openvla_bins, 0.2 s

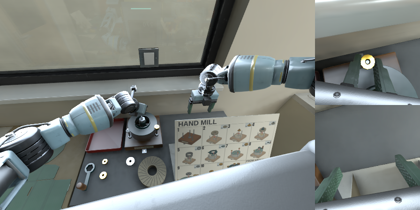R 218 29 640, 1 72 70, 100 -7 6, 97. L -90 26 702, 21 17 96, 94 24 -25, 23. Base. Head -12 45. Camera 1434, 0 -71 -71

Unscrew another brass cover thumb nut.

128 128 128 128 128 128 224 127 128 128 129 128 130 37 128 128 128 128 128
